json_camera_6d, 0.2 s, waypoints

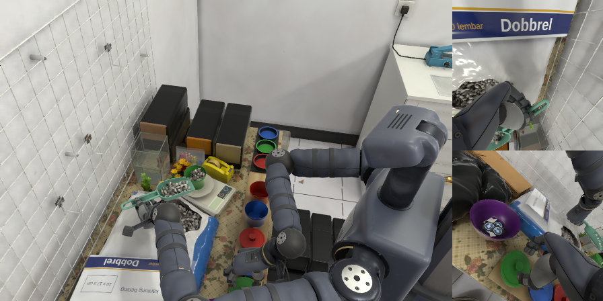R 51 376 1038, -3 74 67, -99 -9 5, 44, tips 15 18 124, 23 76 125, 6 77 125, -10 40 66, -22 39 60. L -277 166 1150, -56 -50 67, 0 -80 -60, 0, tips 14 -38 124, 19 -52 125, 4 -51 126, -13 -49 121, -28 -48 109. Base. Camera 1044, 3 -74 -67
{"right": {"position": [0.051, 0.376, 1.038], "rotation": [-0.102, 0.666, -0.739, -0.994, -0.091, 0.055], "gripper": 0.044, "thumb": [0.015, 0.018, 0.124], "index": [0.023, 0.076, 0.125], "middle": [0.006, 0.077, 0.125], "ring": [-0.010, 0.040, 0.066], "little": [-0.022, 0.039, 0.060]}, "left": {"position": [-0.277, 0.166, 1.150], "rotation": [-0.831, 0.331, -0.448, 0.002, -0.803, -0.596], "gripper": 0.000, "thumb": [0.014, -0.038, 0.124], "index": [0.019, -0.052, 0.125], "middle": [0.004, -0.051, 0.126], "ring": [-0.013, -0.049, 0.121], "little": [-0.028, -0.048, 0.109]}, "base": [0.000, 0.000, 0.000]}

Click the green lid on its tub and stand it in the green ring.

{"right": {"position": [0.051, 0.381, 1.042], "rotation": [-0.102, 0.666, -0.739, -0.994, -0.091, 0.055], "gripper": 0.044, "thumb": [0.015, 0.017, 0.124], "index": [0.023, 0.076, 0.125], "middle": [0.006, 0.077, 0.125], "ring": [-0.010, 0.040, 0.067], "little": [-0.021, 0.039, 0.060]}, "left": {"position": [-0.276, 0.166, 1.150], "rotation": [-0.831, 0.334, -0.445, -0.002, -0.802, -0.597], "gripper": 0.000, "thumb": [0.015, -0.068, 0.109], "index": [0.020, -0.036, 0.118], "middle": [0.004, -0.044, 0.122], "ring": [-0.011, -0.042, 0.118], "little": [-0.027, -0.047, 0.108]}, "base": [0.000, 0.000, 0.001]}
